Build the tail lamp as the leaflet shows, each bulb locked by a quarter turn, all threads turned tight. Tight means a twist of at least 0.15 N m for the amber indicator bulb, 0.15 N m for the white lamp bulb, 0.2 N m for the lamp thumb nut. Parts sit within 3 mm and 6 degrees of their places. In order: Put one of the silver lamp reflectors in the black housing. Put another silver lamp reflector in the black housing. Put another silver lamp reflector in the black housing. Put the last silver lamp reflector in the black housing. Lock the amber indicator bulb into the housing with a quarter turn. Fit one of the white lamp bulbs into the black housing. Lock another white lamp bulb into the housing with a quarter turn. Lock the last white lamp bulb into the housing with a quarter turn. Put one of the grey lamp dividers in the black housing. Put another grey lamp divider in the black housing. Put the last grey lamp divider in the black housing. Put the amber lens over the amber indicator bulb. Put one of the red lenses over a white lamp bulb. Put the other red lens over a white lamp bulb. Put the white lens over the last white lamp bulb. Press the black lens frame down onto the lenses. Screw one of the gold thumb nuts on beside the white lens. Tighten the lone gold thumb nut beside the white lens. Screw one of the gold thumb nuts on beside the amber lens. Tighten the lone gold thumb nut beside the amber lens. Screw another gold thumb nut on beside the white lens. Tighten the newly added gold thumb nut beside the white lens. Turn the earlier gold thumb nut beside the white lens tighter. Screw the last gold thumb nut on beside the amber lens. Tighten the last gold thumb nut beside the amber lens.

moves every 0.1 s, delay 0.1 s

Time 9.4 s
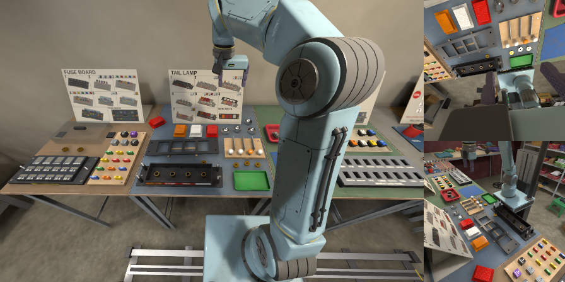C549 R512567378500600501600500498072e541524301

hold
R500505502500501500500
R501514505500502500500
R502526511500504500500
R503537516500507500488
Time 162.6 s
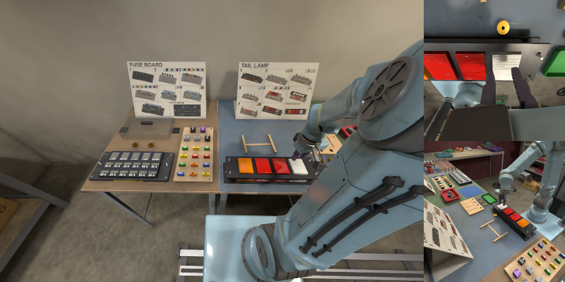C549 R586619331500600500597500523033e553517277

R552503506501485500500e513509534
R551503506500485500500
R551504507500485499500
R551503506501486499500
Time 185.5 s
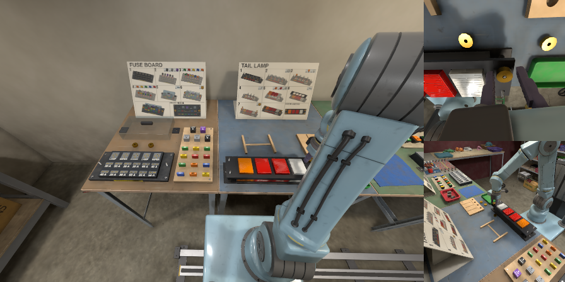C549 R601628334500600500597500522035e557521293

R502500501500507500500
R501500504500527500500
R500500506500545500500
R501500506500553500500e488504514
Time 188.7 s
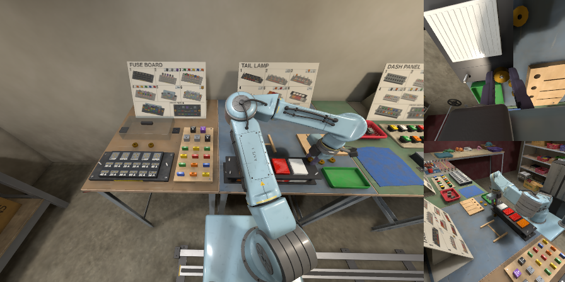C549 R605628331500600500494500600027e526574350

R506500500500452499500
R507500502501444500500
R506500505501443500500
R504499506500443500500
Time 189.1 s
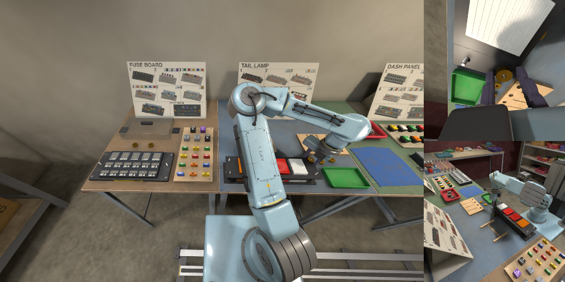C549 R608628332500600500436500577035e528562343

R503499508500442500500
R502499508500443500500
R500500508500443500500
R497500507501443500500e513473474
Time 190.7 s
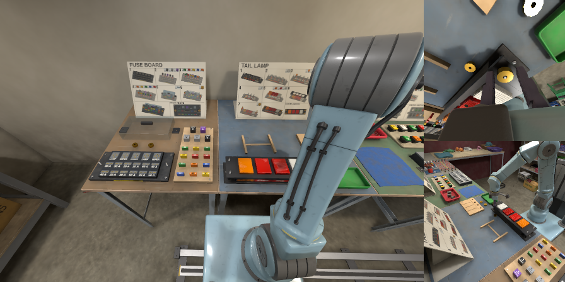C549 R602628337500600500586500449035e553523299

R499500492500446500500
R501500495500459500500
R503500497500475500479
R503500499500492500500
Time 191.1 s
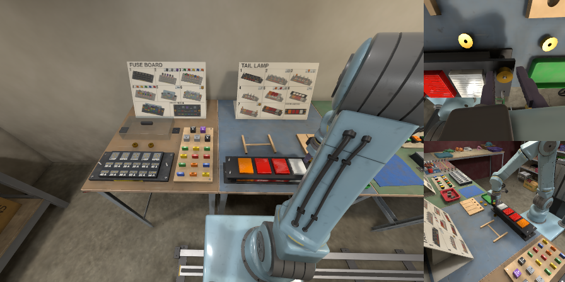C549 R601628334500600500597500522035e558521293

R502500502500508500500
R501500504500528500500
R501500505500545500500e490503511
R501500506500553500500
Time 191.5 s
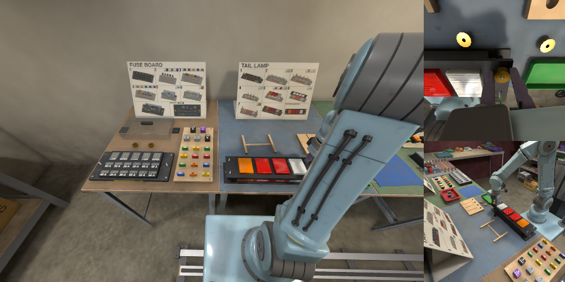C549 R602628334500600500599500512025e558522294

R502500506500555500500
R503500505500554500500
R504500505499555500500
R505500504499555500500e485509521
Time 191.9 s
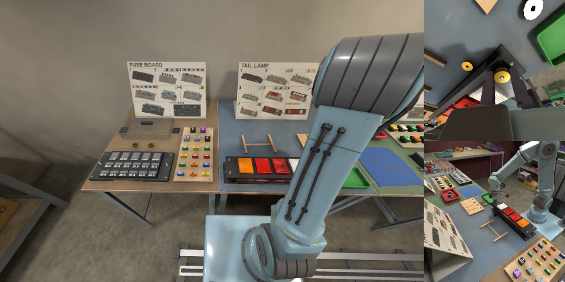C549 R603628337500600500578500437024e553524300

R506500503500555500500e484510522
R506500501500554500500e484511522
R506500500499554500500
R506500499499554500500
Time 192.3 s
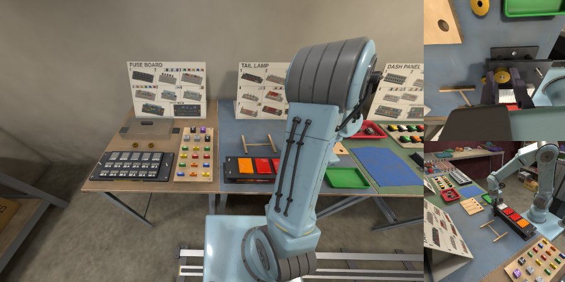C549 R605628338500600500506500400024e546528309

R505500498500554500500
R505500498500553500500
R504500497499554500500
R503500497499554500500e482527530
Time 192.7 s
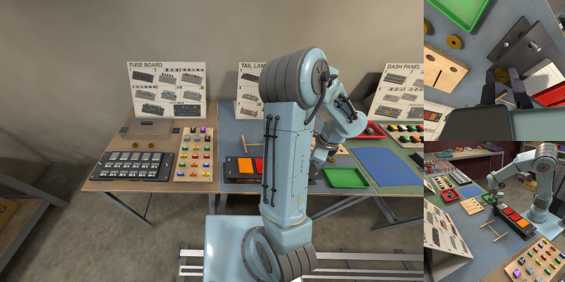C549 R607628337500600500431500428023e539535319

R503500496500554500500
R502500496500554500500
R501500496500554500500
R500501496500554500500
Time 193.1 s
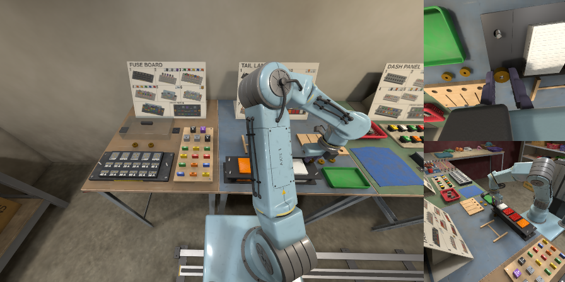C549 R608628334500600500400500501023e532546331

R499501496499554500500
R498500497499555500500
R497500498500555500500
R497501499500554499500
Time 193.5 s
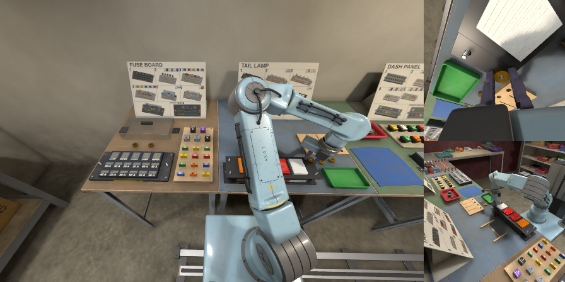C549 R607628332499600500433500574023e528561342

R497501500500552499500
R498500501500534500500
R500500501500513500500
hold
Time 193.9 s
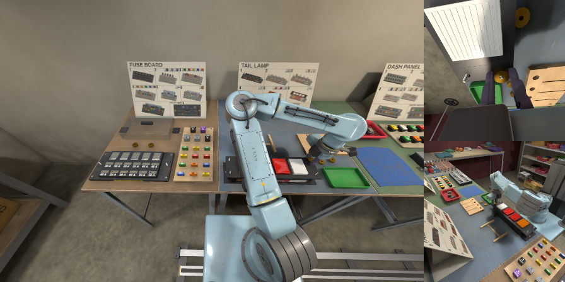C549 R605628332500600500496500600023e526574349

hold
R502500501500500499512
hold
R502500501500499500500
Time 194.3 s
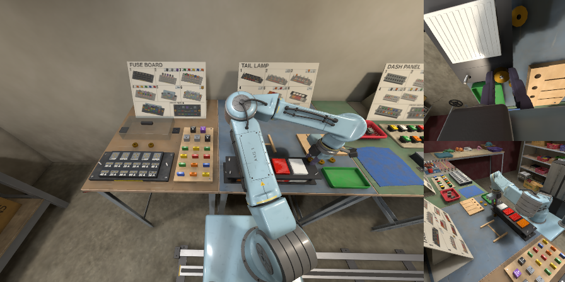C549 R605628332500600500498500600023e525575350

hold
R500497501
R500489498
R498478499501494500500
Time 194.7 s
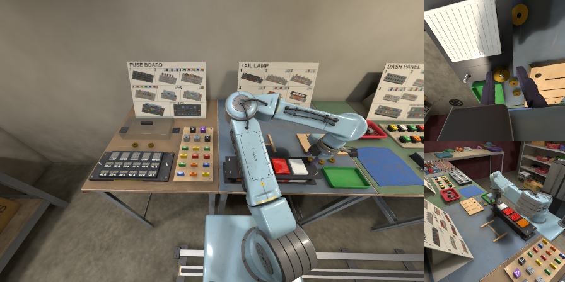C549 R605628331500600500498500600035e525574350

R495470503500483500500
R492475509500470500500
R488490514500457500500
R486504516500450500500
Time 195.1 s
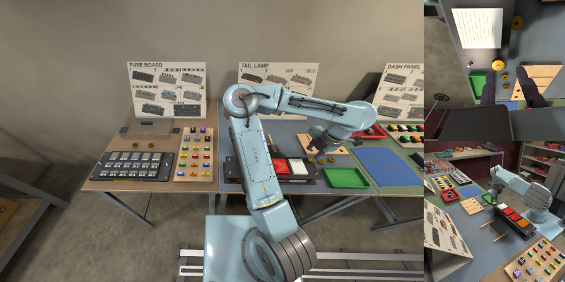C549 R603617333500600500473500596035e522563342

R485509517500448500500
R485509516500448500500
R485510517500448500500
R487509516501453500500
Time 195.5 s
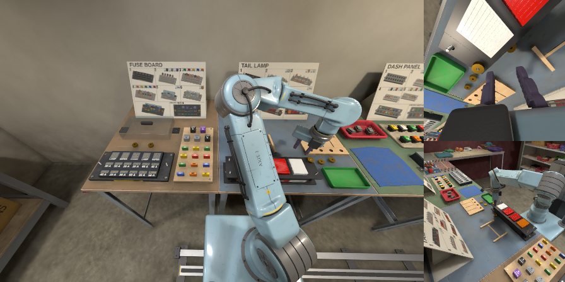C549 R597620340500600500413500550035e518552332

R490506512501463500500
R494504507500477500500
R497502503500490500500
hold
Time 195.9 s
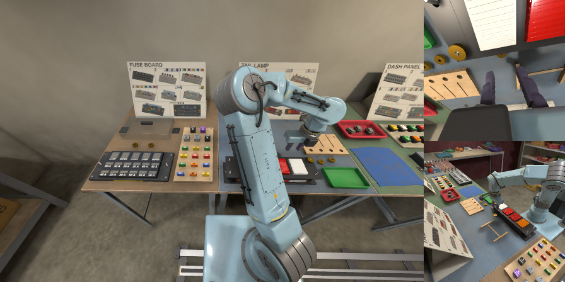C549 R593623346500600500400500496035e518545325

hold
hold
R500509499
R500518498
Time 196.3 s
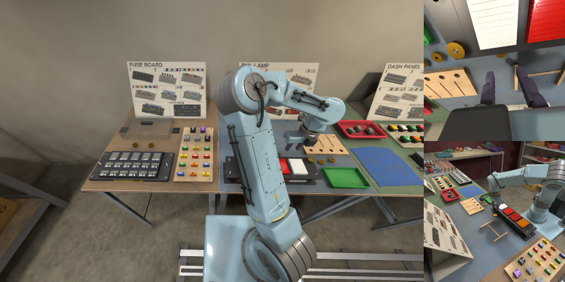C549 R593623346500600500400500494035e518544325

R500526498
R500529498
R500527499e502516516
R500521499
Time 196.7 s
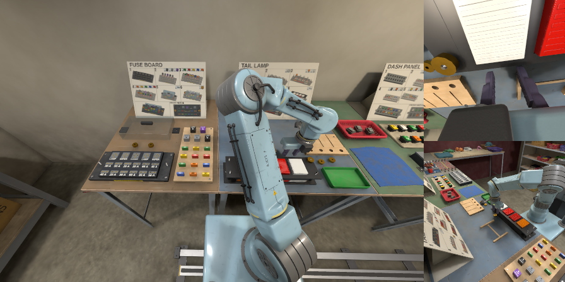C549 R592633345500600500400500494035e519549330

R498516499
R497511499500500500479
R498506500
hold
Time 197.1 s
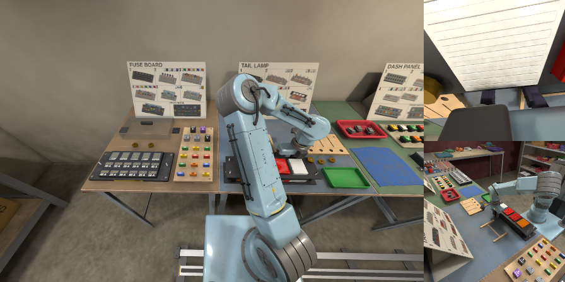C549 R592641345500600500400500494035e519553334

hold
hold
hold
R500498500
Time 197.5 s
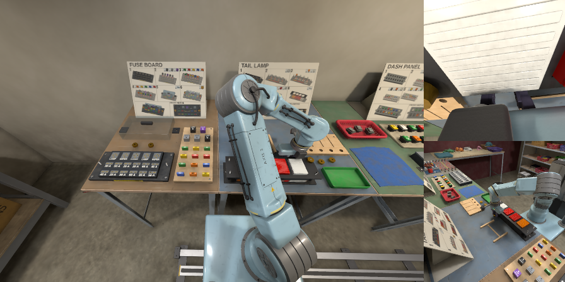C549 R592641345500600500400500494024e519554334

R500490500
R500479500
R500464500
R499453500500498500500
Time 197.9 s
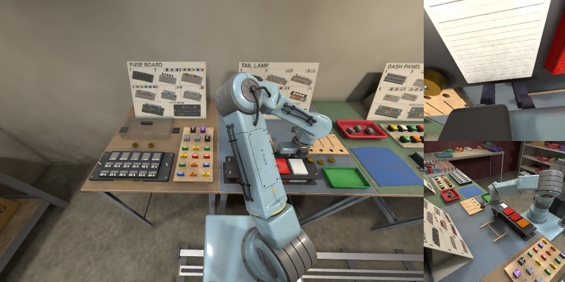C549 R592637345500600500400500494024e519551332

R495453499500490500500
R489460498500480500500
R482476497499466500500
R477490496499455500500
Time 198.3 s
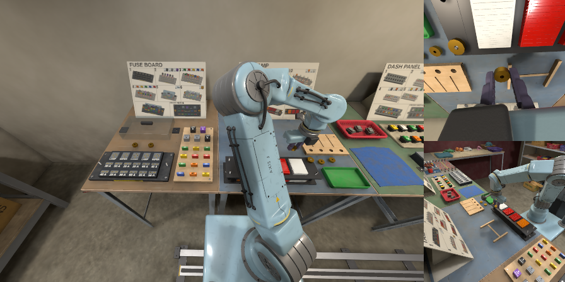C549 R589617344500600501402500479024e517539317

R475498496500450500500
R475500495500449500500
R474500495500449500500
R474500496500450500500
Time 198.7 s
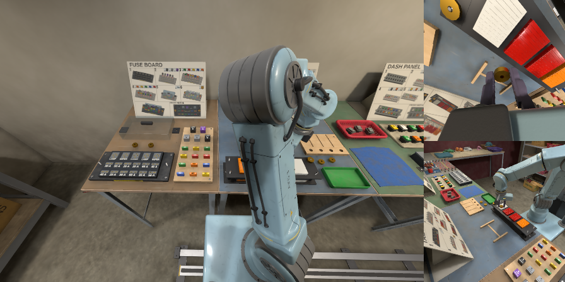C549 R579615343500600500442500419024e521527299

R474500496500449500500
R474500495500449500500
R474499495500450501500
R475499495500449501500
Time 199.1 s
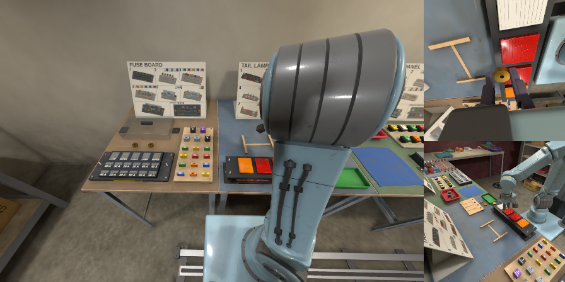C549 R568615341501600500515500401024e531520283

R475500496500449500500
R474500496500449500500
R474500496500450500500
R475500496500450500500
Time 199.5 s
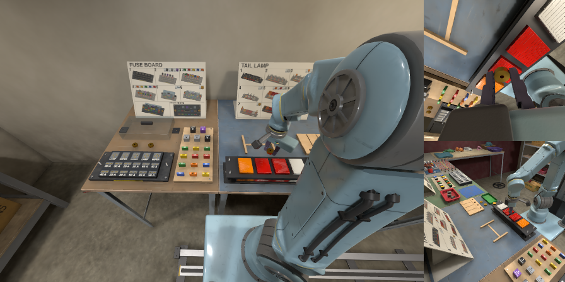C549 R556615339500600500580500440024e542517274

R475500495500450500500
R474500495500449501500
R474500495500449501500
R475500496500450501500
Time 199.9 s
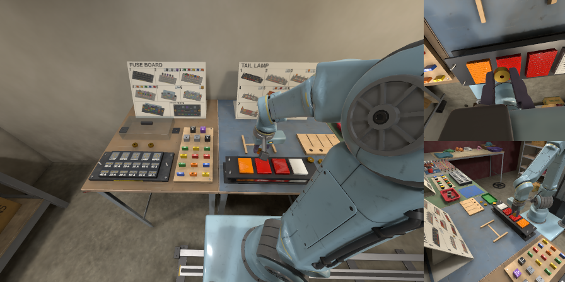C549 R545615337500600500599500513024e545516271

R475500496501450501500
R475500496501449500500
R475499495500449500500
R475499496500449501500
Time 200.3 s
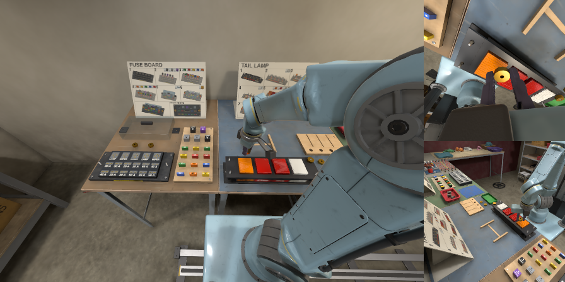C549 R534615335500600500562500579024e545516270

R475501496500450501500
R475503496500451500500
R482507497500464500500e485501503
R490511498500479501500
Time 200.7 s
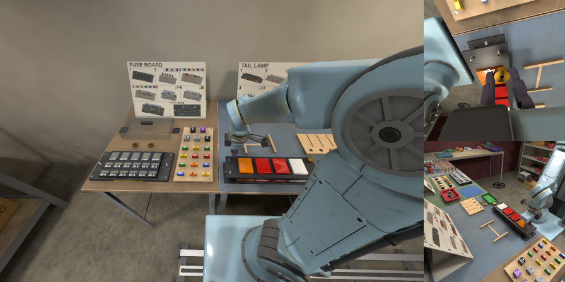C549 R523616334500600500491500600024e542516271

R496509499500491501500
hold
hold
R500499500500500500500
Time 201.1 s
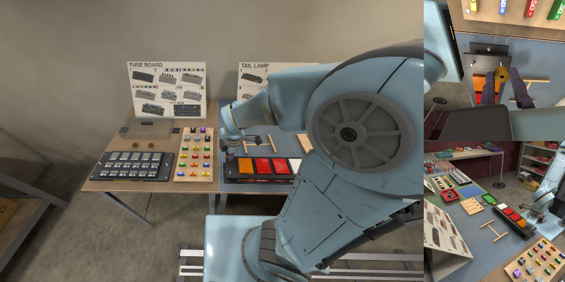C549 R520619333500600500471500596024e538517272

R500500500500498500500
R501501501500494500500
R502502502500489500500
R503503502500485500500
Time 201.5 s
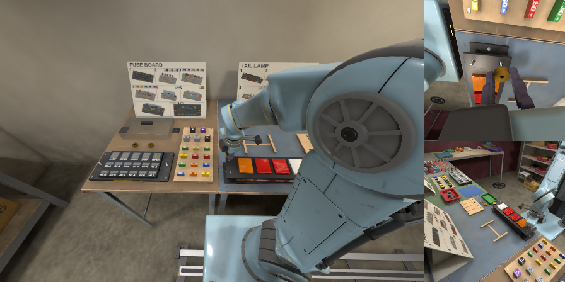C549 R520619333500600500468500595024e538517272

R503503502501484500500
R503503502501483500500
R504503502500483501500
R504505502500483501500
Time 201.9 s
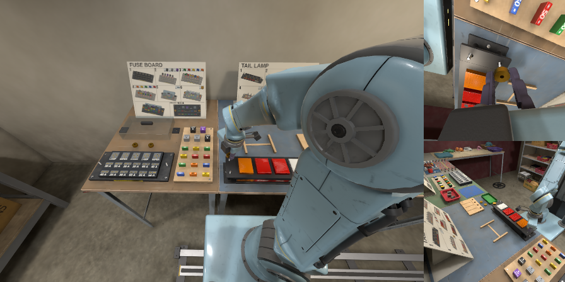C549 R522620334500600501446500584024e537517273

R503506501500485500500
R502508501500491500500
R501510501500497500500
R500511500
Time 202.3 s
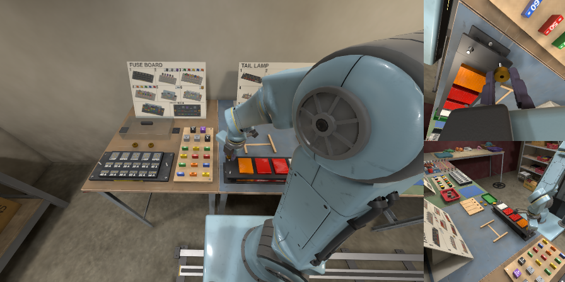C549 R523623335499600500430499571024e535517275

R500510500500503500500
R498506499500521500500e490502501
R497501498500540500500e490501496
R495501498500550499500
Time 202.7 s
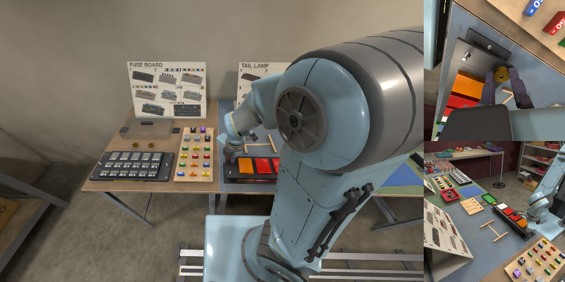C549 R523627335499600500439499579023e531518277

R495501499500553499500
R495501500500554500500
R494501501500557500500e478505496
R494501502499558499500e470508495
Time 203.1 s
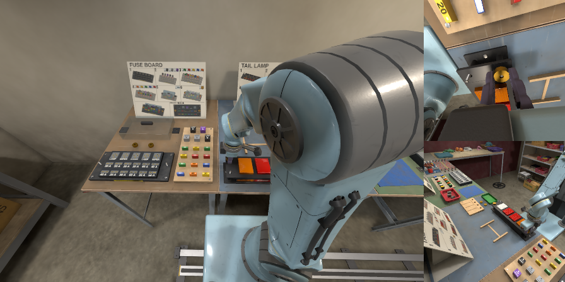C549 R520627334499600501512499599023e527519275

R495501503499559499500e466510495
R495501504499559500500e462513496
R496501505500560500500e456516497
R497501506500560500500e453520498
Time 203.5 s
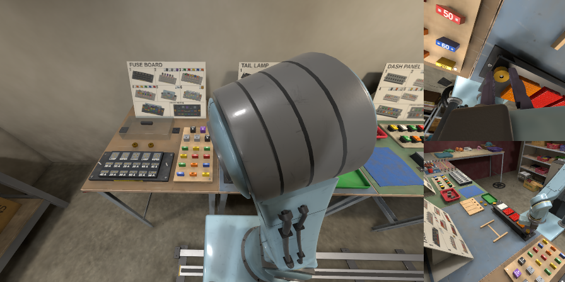C549 R518627335500600501584500554023e513523273

R499501506499558500500e453524501
R500501506499559500500e453529502
R501501506500558500500e455532505
R502501506500558500500e457534508
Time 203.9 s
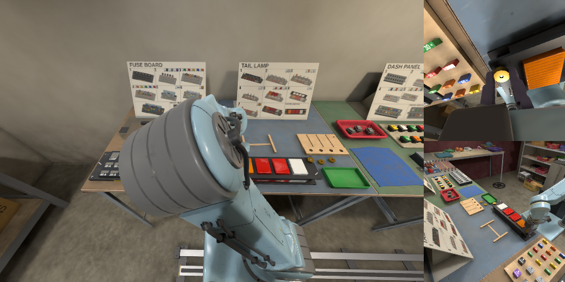C549 R518627338500600500595500468023e493533273

R503501505500558500500e460536510
R504501504500559500500e463538512
R504501504500559500500e467539514
R505501502500559500500e470540515
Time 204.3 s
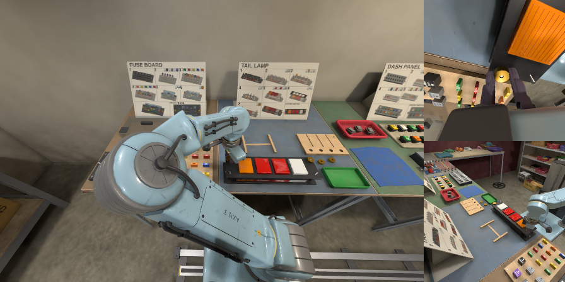C549 R520627339500600500537500407023e476548276

R505501501500559500500e473541517
R504501500500559500500
R504501499500559500500
R503501498500559500500
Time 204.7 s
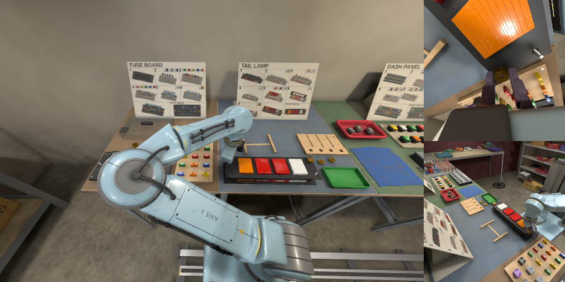C549 R522627339500600499451500413023e464565283

R503501498500559500500
R501501498500546500500
R500501501501523500500
R500501502
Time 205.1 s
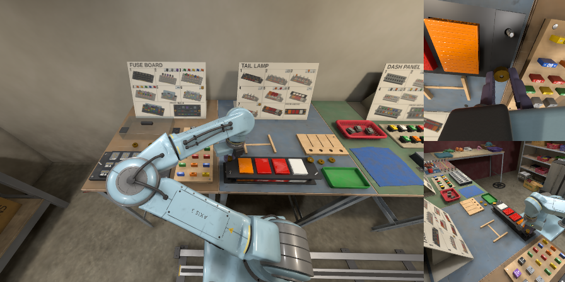C549 R524627337500600499403500474023e459579289

hold
hold
R500501503501495500512
R501501504501487500500
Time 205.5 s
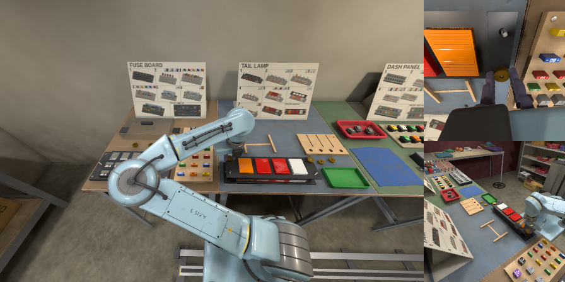C549 R524627337500600499402500480023e458580289

R501501505500470500500
R499500506500454500500e511473492
R496499506501447500500
R494499505501446500500
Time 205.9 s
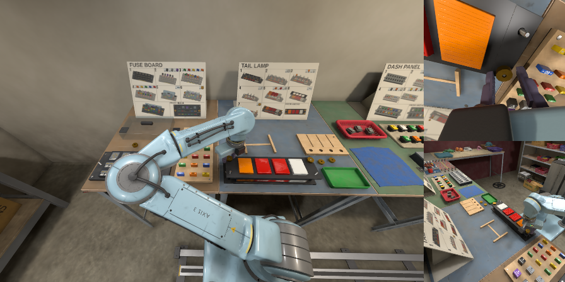C549 R524627339500600499419499441035e461573287

R494500504500447500500
R493500502500446500500
R492499500500446500500
R492499499500446500500e523467486
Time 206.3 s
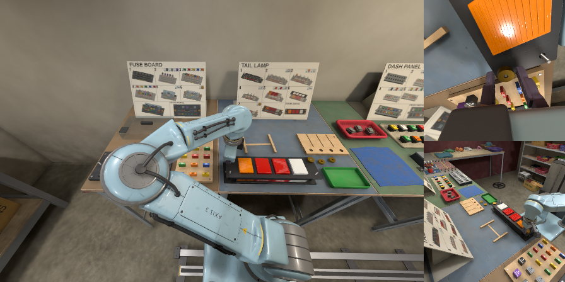C549 R521627341500600500488500401035e469557281

R493500498500446500500e525469487
R493500495501446500500e529468487
R495500494501446500500e534467488
R495500494500447500500e537469491
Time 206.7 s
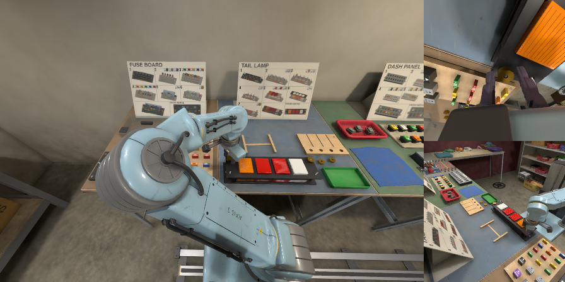C549 R518627340500600500565500424035e481542275

R497500493500447500500e539472494
R499500492500446500500e540474495
R500500491500446500500e542476498
R501500492500446500500e542478500
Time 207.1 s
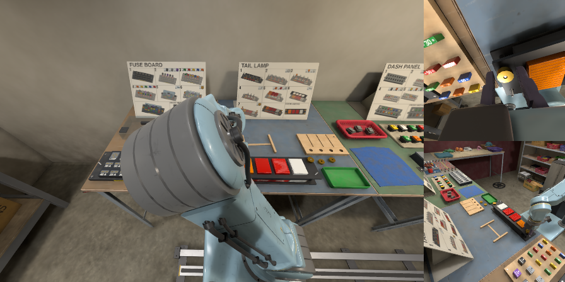C549 R517627337500600500600500496035e498530273

R503499493501447500500e540482502
R505500494501447500500e538486503
R506500495500447500500e534489504
R507500496500448500500e529492504
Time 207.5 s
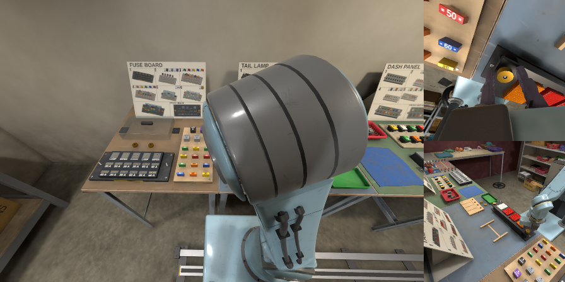C549 R518628334500600501571500571035e516522273

R506500499500461501500
R503500501500477500479
R501500503500494500500
R500500502500509500500
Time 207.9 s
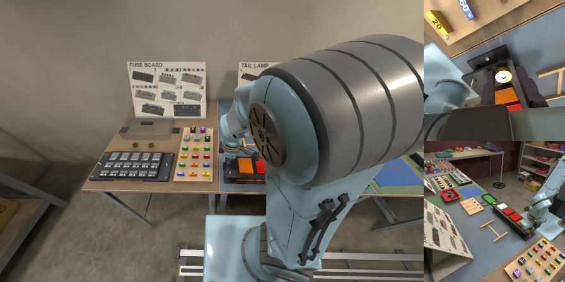C549 R520628334500600500519500598035e525519275

R498500502500531500500
R496500503500550500500e474507495
R496500504500557499500e464511495
R497500505500558499500e461513496
